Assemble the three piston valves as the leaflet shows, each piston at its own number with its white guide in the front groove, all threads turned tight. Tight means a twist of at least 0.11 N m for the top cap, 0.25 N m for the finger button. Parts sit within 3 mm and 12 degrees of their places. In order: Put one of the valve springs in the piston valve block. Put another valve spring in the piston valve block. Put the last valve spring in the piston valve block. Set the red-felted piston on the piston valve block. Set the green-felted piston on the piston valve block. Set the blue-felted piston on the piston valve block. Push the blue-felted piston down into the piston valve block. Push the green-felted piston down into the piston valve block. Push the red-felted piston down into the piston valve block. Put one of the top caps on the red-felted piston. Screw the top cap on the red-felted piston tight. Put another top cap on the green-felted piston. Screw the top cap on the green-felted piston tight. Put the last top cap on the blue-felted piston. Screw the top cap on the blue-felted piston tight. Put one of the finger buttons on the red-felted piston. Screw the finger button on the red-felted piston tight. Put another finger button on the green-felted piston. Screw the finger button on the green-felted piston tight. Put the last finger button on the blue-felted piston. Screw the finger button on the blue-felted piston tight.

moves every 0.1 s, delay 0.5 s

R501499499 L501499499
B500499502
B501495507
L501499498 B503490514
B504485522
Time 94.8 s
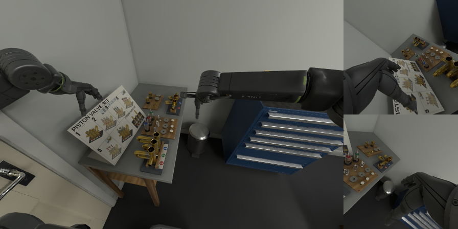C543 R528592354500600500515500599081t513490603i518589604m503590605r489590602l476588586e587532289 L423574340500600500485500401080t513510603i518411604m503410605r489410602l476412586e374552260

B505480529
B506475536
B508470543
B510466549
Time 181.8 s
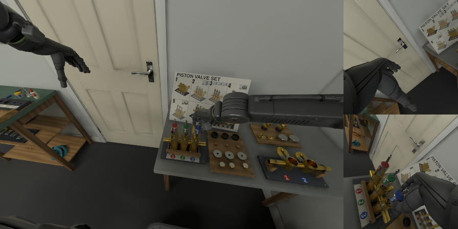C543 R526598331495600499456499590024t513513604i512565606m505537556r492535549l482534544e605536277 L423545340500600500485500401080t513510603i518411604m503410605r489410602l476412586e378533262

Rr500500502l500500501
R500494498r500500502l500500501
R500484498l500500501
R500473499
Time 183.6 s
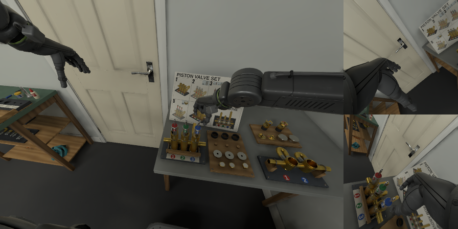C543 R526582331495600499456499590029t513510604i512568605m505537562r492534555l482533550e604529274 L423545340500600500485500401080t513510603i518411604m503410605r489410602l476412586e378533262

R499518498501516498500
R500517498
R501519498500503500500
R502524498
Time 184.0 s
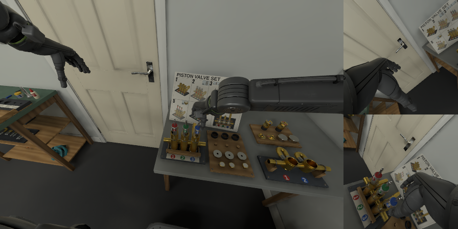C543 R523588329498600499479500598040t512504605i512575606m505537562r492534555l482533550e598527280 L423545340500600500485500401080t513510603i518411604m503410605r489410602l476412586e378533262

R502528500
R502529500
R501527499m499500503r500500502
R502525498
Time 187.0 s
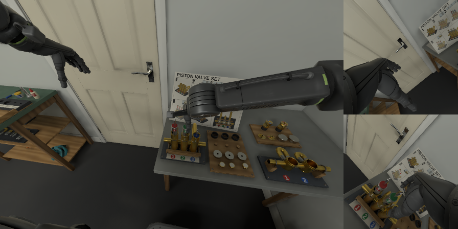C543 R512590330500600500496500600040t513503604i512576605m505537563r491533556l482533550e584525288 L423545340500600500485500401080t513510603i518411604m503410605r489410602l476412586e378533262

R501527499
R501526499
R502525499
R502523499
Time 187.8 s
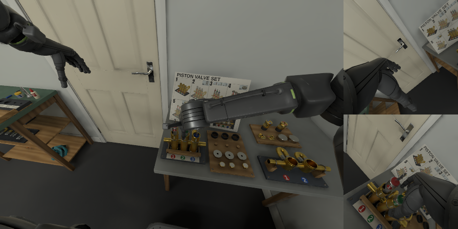C543 R510602331500600500496500600040t513503604i512576605m505536561r492534555l482533550e581532292 L424545340500600500485500401080t513510603i518411604m503410605r489410602l476412586e378533262

Rm500500503
Rr500499502
Rm500501504
hold
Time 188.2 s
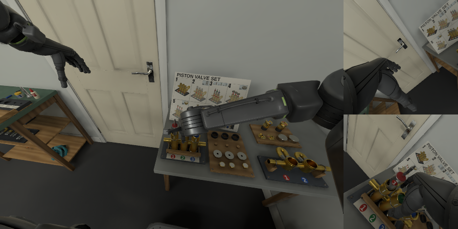C543 R510607331500600501496499600040t513503604i512576605m505536561r492534554l482533550e581534293 L423545340500600500485500401080t513510603i518411604m503410605r489410602l476412586e378533263

hold
R501498498499499500500m500501505r500499502
R501487498499498500500r500499503
R501472499499497501500
R501458499500495501500r500501500
R501455498500494501500m500500498r500501499e509477486
R499461498500494500500m500499497e505481489
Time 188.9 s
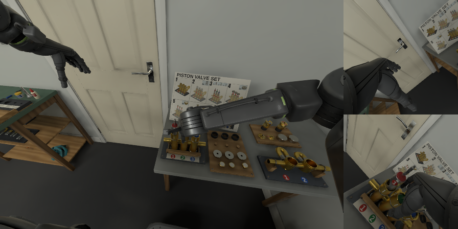C543 R510606331500600501496499600040t513503604i512576605m505536562r492534555l482533550e580533293 L423545340500600500485500401080t513510603i518411604m503410605r489410602l476412586e378533263

R489472500500494500500r500500499e495486496
R479483501500494500500e485492503
R471494502500494500500e477497509
R470503501500494500500
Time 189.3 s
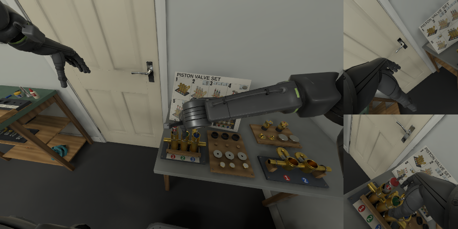C543 R510595330500600500491500600041t513503604i512576605m505537565r492534557l482533550e583528289 L423545340500600500485500401080t513510603i518411604m503410605r489410602l476412586e378532262

R479510500500495500500
R489513499
R497514499500498501500
R500512499500500501500
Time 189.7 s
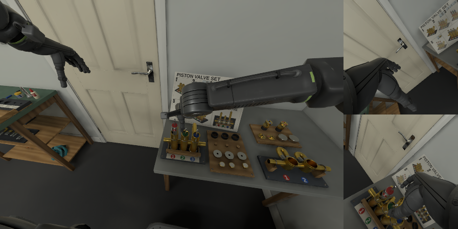C543 R505588331500600500484500599040t513503604i512576605m505536563r492534556l482533550e580524289 L423545340500600500485500401080t513510603i518411604m503410605r489410602l476412586e378532262

R501511500501506500500
R500511501500513500500
R499514501500518500500m500501501
R499515502500521500500e479504507
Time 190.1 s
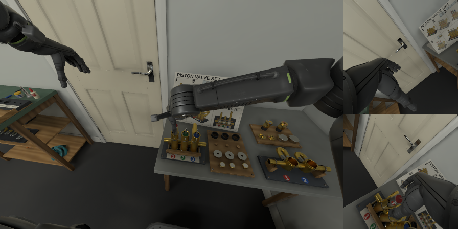C543 R499592331500600500480500598040t513503604i512576605m505536562r492534556l482533550e576526292 L424545340500600500485500401080t513510603i518411604m503410605r489410602l476412586e378532262

R500515502500521500500m500501502e475498505
R501515502500521500500e472493503
R501515501500521501500e471490501
R501515501500522501500m500500503r500500502e472495502
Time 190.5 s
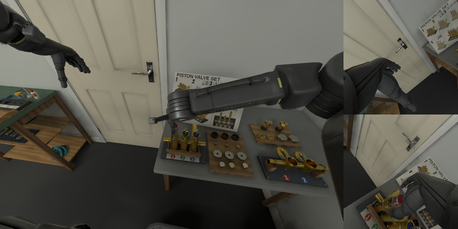C543 R499595332500600500490500600040t513503604i512576605m505536561r492534555l482533550e572528294 L423545340500600500485500401080t513510603i518411604m503410605r489410602l476412586e378533263

R501514502500522501500
R501514502500522500500m500500504
R501514502500521500500
R501515501499520500500
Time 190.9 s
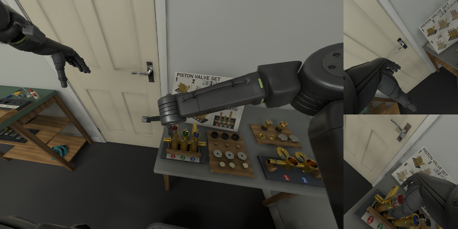C543 R498598333500600501514499599041t513503604i512576605m505537560r492534555l482533550e564525295 L424545340500600500485500401080t513510603i518411604m503410605r489410602l476412586e378532262

R501515501499514500500
R502515500m500500503e494515506
R502515499500503501500e498514505
R502514498e500514505
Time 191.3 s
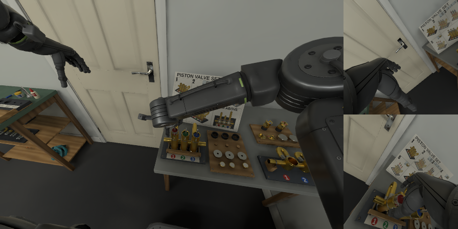C543 R498602334500600501538499592040t513503604i512576605m505536562r492534555l482533550e557526296 L424545340500600500485500401080t513510603i518411604m503410605r489410602l476412586e378532263

hold
Rm499501503
R501508498
Rr499500502
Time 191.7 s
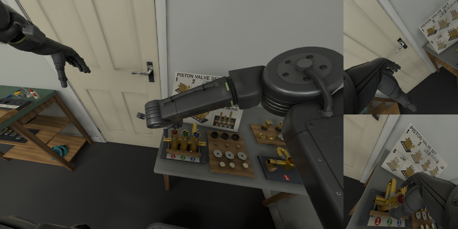C543 R498606335501600500549500587040t513503604i512576605m505536563r492534555l482533550e554530298 L424545340500600500485500401080t513510603i518411604m503410605r489410602l476412586e378532262

hold
Rm500500504
Rr500500502
hold
R501503498m501500502r500500501
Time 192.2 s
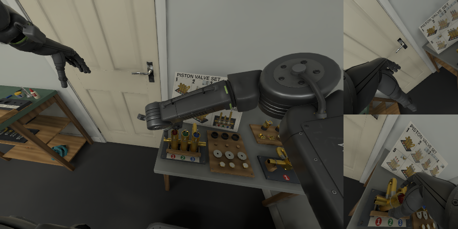C543 R498606335501600500550499587040t513503604i512576605m505537561r491534555l482533550e554531298 L424545340500600500485500401080t513510603i518411604m503410605r489410602l476412586e378532263

R501493498t501509500i501492500m501500500r501500500e499492497
R501484498500496501500t501520499i502481499m501500498r500500498l501500498e502484494
R502476498500489500500t502531495i503470495e508476490
R509475496500482500500t499495500i499505500m500500501r500500501l500500501e521477489
R521482494500478500500
R537490493500477501500
R552498492500477500500
R563503490500477500500e573498476
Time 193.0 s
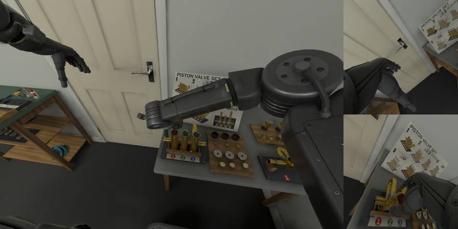C543 R498604334500600500548500588022t513515604i514563605m506537561r492534554l482533549e555527296 L424545340500600500485500401080t513510603i518411604m503410605r489410602l476412586e378532262

R568507488500477500500e575503469
R569512487500477500500e575509463
R568516486500477500500e575523459
R566523487500477500500e575540455
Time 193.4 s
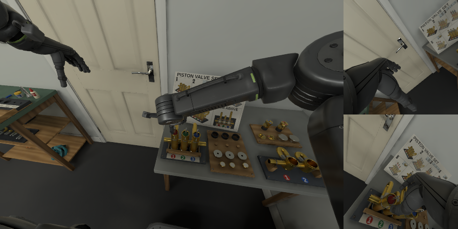C543 R506598333500600500525500597034t512507605i512572606m506537562r492534556l482533550e571522292 L424545340500600500485500401080t513510603i518411604m503410605r489410602l476412586e379532262

R564530488499478500500e569551452
R558538489500478500500e557555453
R550546491500478500500e541550460
R537549493500477500500e526542472
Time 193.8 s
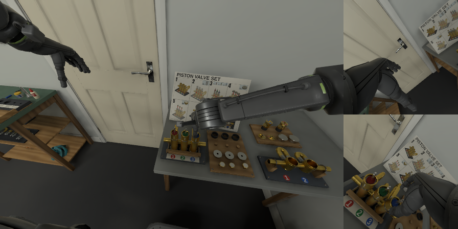C543 R528601330500600501498499600036t512506605i512572606m506537562r492534556l482533550e596525280 L423545340500600500485500401080t513510603i518411604m503410605r489410602l476412586e378533262

R523548495500477499500e513534486
R511540497500481499500e505528496
R504530499
R501519499500495500500
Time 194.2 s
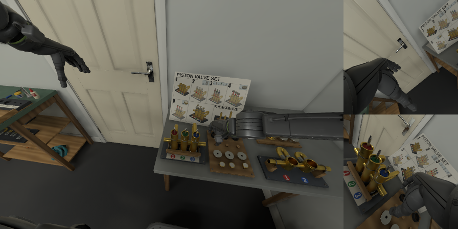C543 R548611326499600500471500596036t512506605i512572606m506537562r492534556l482533550e616542264 L423545340500600500485500401080t513510603i518411604m503410605r489410602l476412586e378533262

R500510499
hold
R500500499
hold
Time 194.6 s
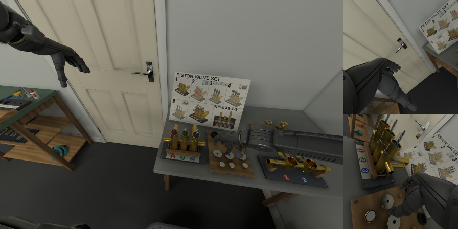C543 R556626325500600500449500586036t512506605i512572606m506537562r492534556l482533550e620552261 L423545340500600500485500401080t513510603i518411604m503410605r489410602l476412586e378532262

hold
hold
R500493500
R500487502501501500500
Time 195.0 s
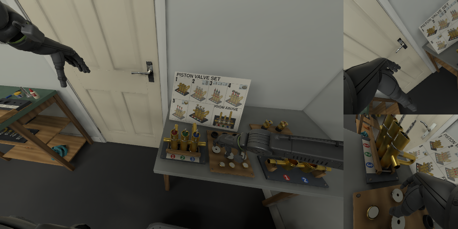C543 R556630325500600500447500585036t512506605i512572606m506537562r492534556l482533550e620553261 L423545340500600500485500401080t513510603i518411604m503410605r489410602l476412586e378532262

R499483510501507500500
R498486517501514500500
R498496519500520500500
R499506515500521500500
R499512508500515500500
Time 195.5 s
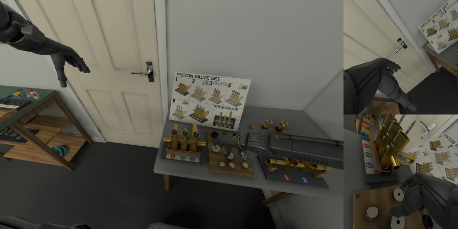C543 R556628325500600500447500585036t512506605i512572606m506537562r492534556l482533550e620553261 L423545340500600500485500401080t513510603i518411604m503410605r489410602l476412586e378532262

R500514502
R500510499
hold
hold
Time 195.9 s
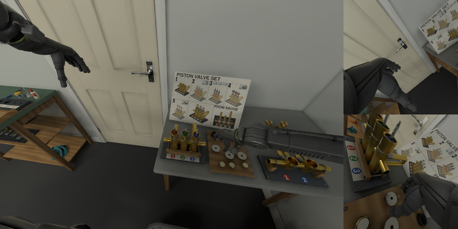C543 R555626331500600500464500593036t512506605i512572606m506537562r492534556l482533550e618554265 L423545340500600500485500401080t513510603i518411604m503410605r489410602l476412586e378532262

hold
hold
R501505500t500501500
R501510501t501509500i501492500m500500499r500500499l500500499
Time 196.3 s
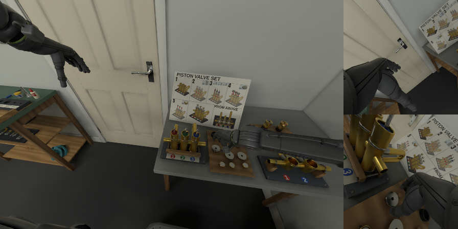C543 R555630332500600500470500595036t512506605i512572606m506537562r492534556l482533550e617557266 L423545340500600500485500401080t513510603i518411604m503410605r489410602l476412586e378532262

R501515501t500502500i500499500m499500500r500500499
R500516500t501507500i501494500
R500515499t500498500i500502500m500500501r500500501l501500500
R500512499r500500501
R501508499
R501505499
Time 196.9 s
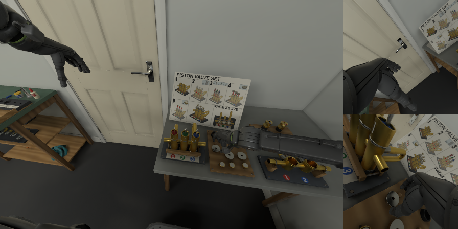C543 R555632332500600500470500595030t513510605i513569606m506537562r492534555l482533550e617558267 L423545340500600500485500401080t513510603i518411604m503410605r489410602l476412586e378532262

hold
hold
hold
Rt500503500i500498500
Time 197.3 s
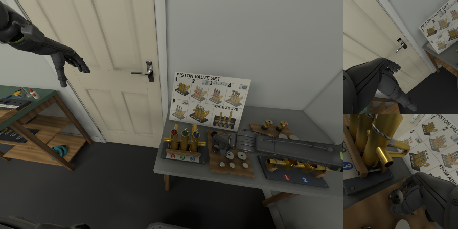C543 R555637333500600500470500595030t513510605i513569606m505537563r492534556l482533550e616561267 L423545340500600500485500401080t513510603i518411604m503410605r489410602l476412586e378532262

Rt500505500i500496500
hold
Rt500504500i500495500
Rt500504500i500495500
Rt500504500i500494500
Rt500501500i500498500
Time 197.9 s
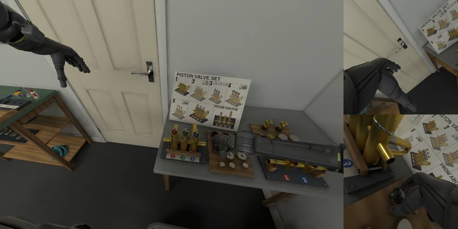C543 R556638333500600500470500595030t513510605i513569606m505537563r492534556l482533550e616561267 L423545340500600500485500401080t513510603i518411604m503410605r489410602l476412586e378532262

R500500499t500506499i500494499m500500499r500500499l500500499
Rt500511498i501489498m500500497r500500497l500500498
Rt500513497i501488497
R500498499t501514497i502486497m500500497l500500498
R500489499m500500497r500500498l501500498
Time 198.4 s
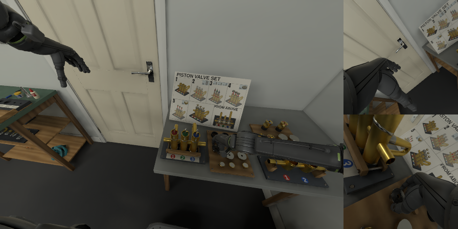C543 R556638333500600500470500595023t513514605i513564606m505537562r492534556l482533550e616561267 L423545340500600500485500401080t513510603i518411604m503410605r489410602l476412586e378532262

R500478499r500500498e502484499
R498461499t501513498m500500497r500500498l500500498
R495448499500498500500
R489437499500496500500m500500497r500500498l500500498
R483433499500495500500
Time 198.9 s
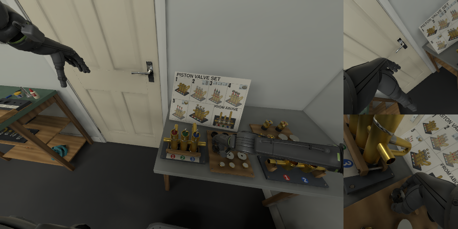C543 R556637332500600500470500595021t513516604i513563605m505537559r492534553l482533547e616561267 L423545340500600500485500401080t513510603i518411604m503410605r489410602l476412586e378532262

R475434500500494500500e492465506
R467437500500494500500m500501498r500501498l500501499e488465511
R458443501500493500500e480467519
R450449500500493500500e473471525
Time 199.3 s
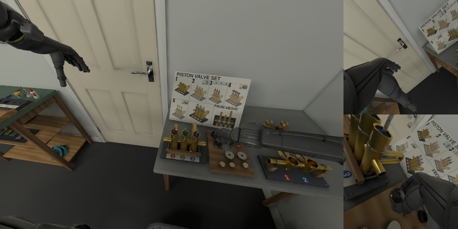C543 R554622333500600500468500595022t512515604i513563605m505537555r492533550l482533545e617552266 L423544340500600500485500401080t513510603i518411604m503410605r489410602l476412586e378532262

R443457501500493500500e468473529
R438465500500494501500e462476532
R435475501500494501500t502514498i501487498r499501499l500501499e456480534
R433483500500494501500
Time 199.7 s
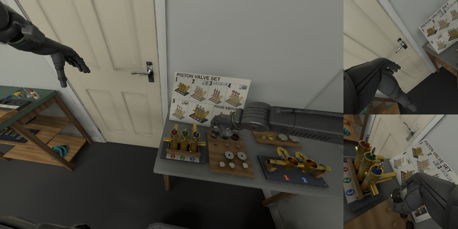C543 R544601333500600501462500593022t512516604i513563605m505538553r492534548l482534544e614541269 L423545340500600500485500401080t513510603i518411604m503410605r489410602l476412586e378533262

R438493501500493500500
R447503500500494500500
R463512500500495501500
R478519499501496501500
